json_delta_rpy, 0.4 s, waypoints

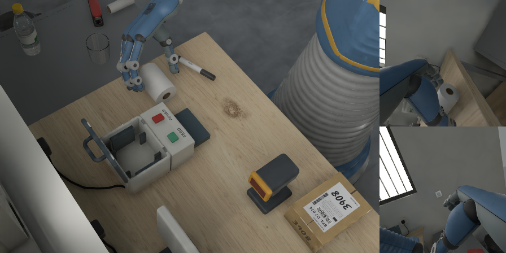R 696 -77 423, 2 82 -57, 96 14 24, 154, tips 26 -17 196, 37 167 199, 7 168 200, -22 168 194. L 686 376 53, -31 55 -77, -70 -68 -21, 124, tips 27 1 198, 37 -148 200, 7 -149 200, -22 -148 194. Camera 523 1164 1157, 2 -50 -87, -99 -15 6

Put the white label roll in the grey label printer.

{"right": {"position": {"x": -0.8, "y": 0.0, "z": 0.4}, "rotation": {"roll": -0.1, "pitch": 0.0, "yaw": -0.1}}, "left": {"position": {"x": -3.0, "y": 0.9, "z": 65.5}, "rotation": {"roll": 2.1, "pitch": 2.1, "yaw": -15.7}, "grip": 0.94, "thumb": {"thumb_x": 0.0, "thumb_y": 8.8, "thumb_z": -0.2}, "index": {"index_x": 0.0, "index_y": -11.7, "index_z": 0.0}, "middle": {"middle_x": 0.1, "middle_y": -11.2, "middle_z": 0.2}, "ring": {"ring_x": 0.0, "ring_y": -12.0, "ring_z": -0.6}}}
